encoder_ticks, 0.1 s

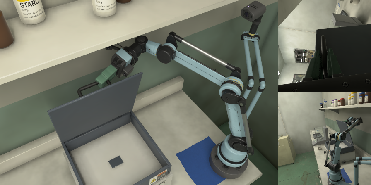R joints 15 24 77 83 80 161, 520 78 470, 43 90 -13, 26 -25 -93, 16. Camera 257 607 1066, 16 -64 -75, -97 -25 0
2217,2317,2919,2989,2954,3885,16

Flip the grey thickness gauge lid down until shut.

2182,2237,2932,2935,2946,3814,0
